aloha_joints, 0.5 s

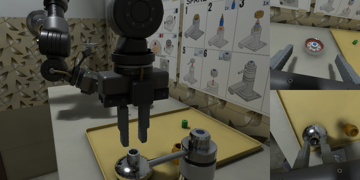R joints 108 55 -127 129 -66 -5 -96, 390 -364 80, -1 1 -100, 96 -27 -1, 24. L joints 95 -15 -141 107 -33 -76 -5, 537 -70 71, 83 -41 -38, -44 -90 0, 96. Torso joints 769. Camera 210 -609 264, 57 76 -30, 80 -60 -1
[1.664, -0.256, -2.468, 1.866, -0.576, -1.329, -0.083, 0.87, 1.892, 0.968, -2.218, 2.245, -1.158, -0.082, -1.673, 0.22, 0.769]

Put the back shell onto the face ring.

[1.664, -0.259, -2.474, 1.864, -0.572, -1.329, -0.081, 0.87, 1.773, 0.982, -2.166, 2.218, -1.162, -0.159, -1.704, 0.39, 0.770]
